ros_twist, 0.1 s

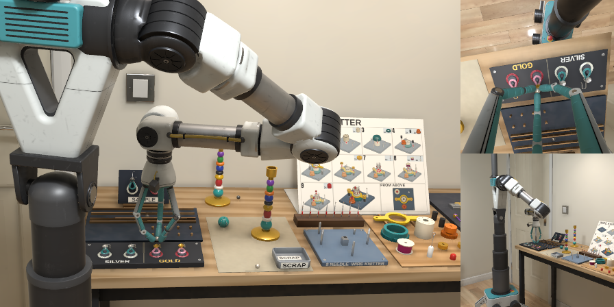R 312 -122 49, 0 0 -100, 40 92 0, 9, tips 0 -10 199, 10 6 199, -10 6 199. Base. Camera -911 -409 720, 94 9 -33, 12 -99 7

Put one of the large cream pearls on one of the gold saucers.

twist: {linear: {x: 0.000, y: 0.000, z: 0.000}, angular: {x: 0.00, y: 0.00, z: 0.00}}
gripper: {position: 0.000}
thumb: {thumb_x: 0.000, thumb_y: 0.000, thumb_z: 0.000}
index: {index_x: 0.000, index_y: 0.000, index_z: 0.000}
middle: {middle_x: 0.000, middle_y: 0.000, middle_z: 0.000}
cmd_vel: {linear: {x: 0.000, y: 0.000}, angular: {z: 0.00}}
